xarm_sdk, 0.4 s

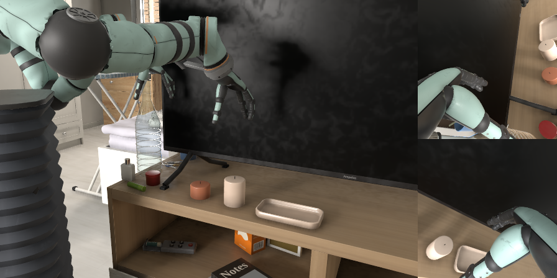R 572 -166 235, 0 0 -100, 93 36 -1, 81, tips 13 -10 103, 18 89 104, 3 90 105. L 429 70 260, 0 0 -100, -100 0 0, 81, tips 13 10 103, 18 -89 104, 3 -89 105. Camera 284 -906 390, 29 92 -25, 95 -30 0
right.set_servo_cartesian([571.7, -165.9, 234.7, -179.7, 0.0, 111.4])
right.set_gripper_position(850)
right.move_thumb(12.6, -10.4, 103.3)
right.move_index(17.8, 89.0, 104.3)
right.move_middle(3.4, 89.6, 105.3)
left.set_servo_cartesian([429.1, 70.2, 259.8, -179.8, 0.1, -89.9])
left.set_gripper_position(850)
left.move_thumb(12.8, 10.3, 103.3)
left.move_index(17.8, -89.0, 104.3)
left.move_middle(3.5, -89.5, 105.3)

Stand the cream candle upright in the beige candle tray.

right.set_servo_cartesian([592.0, -133.0, 219.2, -179.9, 0.0, 113.1])
right.move_thumb(12.6, -10.3, 103.3)
left.set_servo_cartesian([428.9, 69.2, 260.0, -179.9, 0.1, -90.0])
